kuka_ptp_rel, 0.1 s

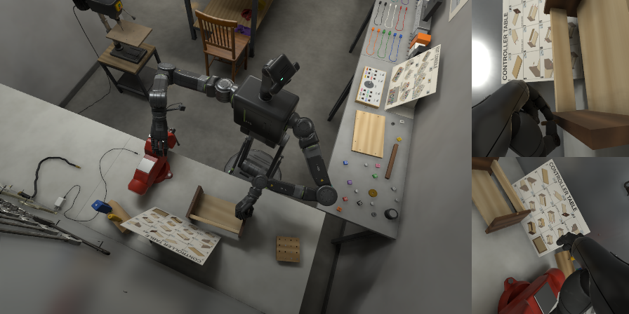R joints 94 80 -65 118 93 -79 2, 396 -333 330, 10 -14 -99, 82 57 0, 96, tips 15 -31 112, 21 124 112, 4 124 114, -12 124 110, -29 120 89. L joints 64 49 -85 125 6 -76 31, 488 184 131, 55 48 -68, -75 65 -14, 0, tips 18 -37 106, 19 -53 109, 7 -45 63, -10 -43 56, -22 -42 51. Torso joints 374. Base. Camera 682 257 1380, -34 -22 -91, -52 86 -1

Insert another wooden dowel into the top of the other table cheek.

L: PTP_REL {A1 -0.26, A2 -0.27, A3 -0.22, A4 -0.32, A5 -0.43, A6 -0.11, A7 -0.02}
